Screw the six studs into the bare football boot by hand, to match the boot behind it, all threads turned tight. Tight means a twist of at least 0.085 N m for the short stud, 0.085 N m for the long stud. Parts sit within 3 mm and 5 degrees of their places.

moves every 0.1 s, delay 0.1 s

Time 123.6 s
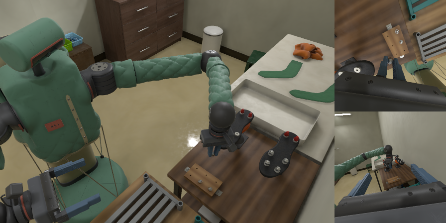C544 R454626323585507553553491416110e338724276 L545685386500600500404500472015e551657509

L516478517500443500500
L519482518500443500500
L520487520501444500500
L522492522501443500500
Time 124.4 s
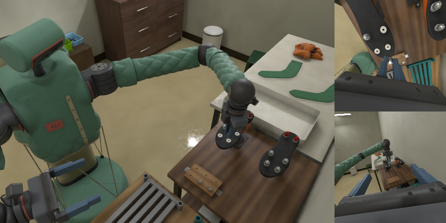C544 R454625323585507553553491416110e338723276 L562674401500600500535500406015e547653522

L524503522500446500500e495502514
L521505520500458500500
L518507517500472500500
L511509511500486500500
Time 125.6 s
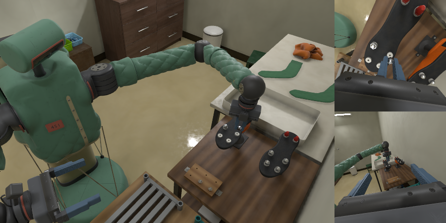C544 R454625323585507553553491416110e338724275 L575680414501600500594499467015e543655532

hold
L498504500
L498509500
L498511500
L498510500
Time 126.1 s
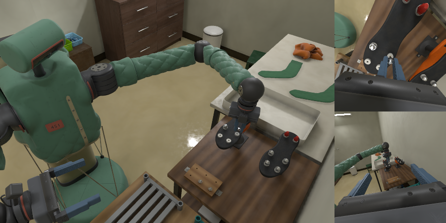C544 R454625323585507553553491416110e338724275 L575683414501600500594499467015e543656533

L498507500
L499505500
L499503500
L499502500500501500500
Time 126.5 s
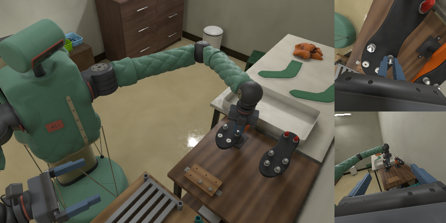C544 R454625323585507553553491416110e338724275 L575686413501600500594499466015e543657533

L498500500500505500500
L499500500500512500500
L499500500500524500500
L499500500500535500500
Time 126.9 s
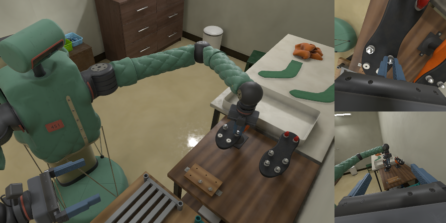C544 R454625323585507553553491416110e338724275 L575686413500600500589500455015e543657533

L499500500500545500500e502498495
L499500500500553500500
L499500500500557500500
L499500500500558499500
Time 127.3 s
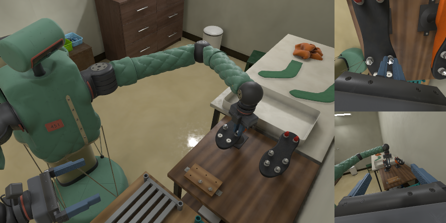C544 R454625323585507553553491416110e338724276 L575686413500600500543500410015e543657533

L499500500500557499500
L499500500500557499500e502500495
L499500500500557500500
L499500500500557500500
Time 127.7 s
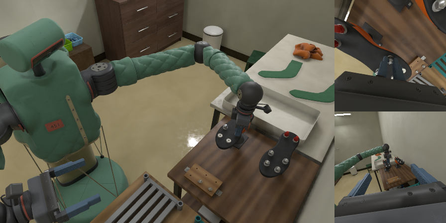C544 R454625323585507553553491416110e338724276 L575686414500600500463500407015e543658533

L499500500500556499500
L499500500500558499500e502501495
L499500500500558499500
L499500500500557500500
